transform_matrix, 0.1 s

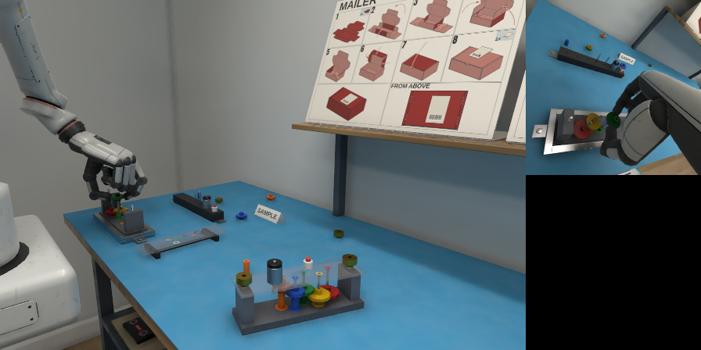R 391 376 70, 2 -2 -100, 86 -50 3, 15, tips 24 41 154, 25 89 157, 9 64 88, -14 61 80, -31 60 73. Base. Camera 93 -605 361, 61 76 -23, 78 -62 -1
matrix: 0.501 0.865 0.020 0.391 0.865 -0.501 -0.021 0.376 -0.008 0.028 -1.000 0.070; gripper: 0.015; thumb: 0.024 0.041 0.154; index: 0.025 0.089 0.157; middle: 0.009 0.064 0.088; ring: -0.014 0.061 0.080; little: -0.031 0.060 0.073
base: 0.000 0.000 0.000

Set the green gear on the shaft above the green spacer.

matrix: 0.502 0.865 0.020 0.390 0.865 -0.501 -0.022 0.376 -0.009 0.028 -1.000 0.061; gripper: 0.000; thumb: 0.025 0.048 0.152; index: 0.026 0.083 0.154; middle: 0.009 0.064 0.089; ring: -0.015 0.061 0.080; little: -0.031 0.059 0.073
